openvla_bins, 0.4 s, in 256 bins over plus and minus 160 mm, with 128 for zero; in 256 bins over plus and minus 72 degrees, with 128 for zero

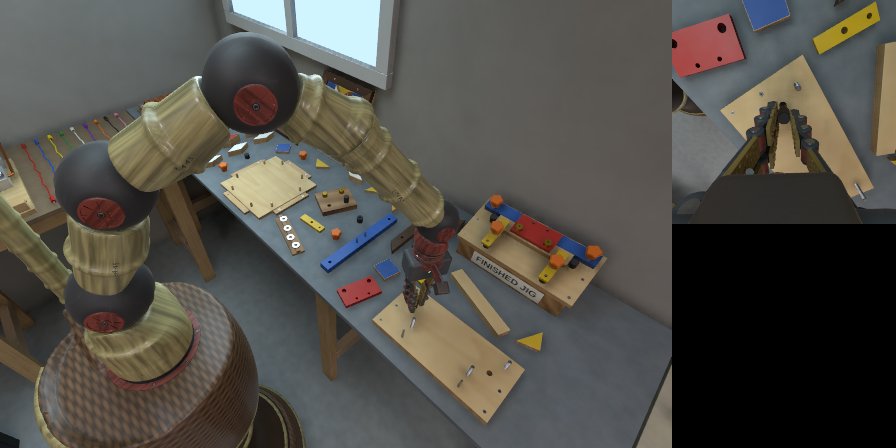R 195 186 867, 2 70 72, 98 -17 14, 16. Base. Camera 820, -1 -70 -71

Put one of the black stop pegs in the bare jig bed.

127 128 130 128 128 128 18 128 128 128
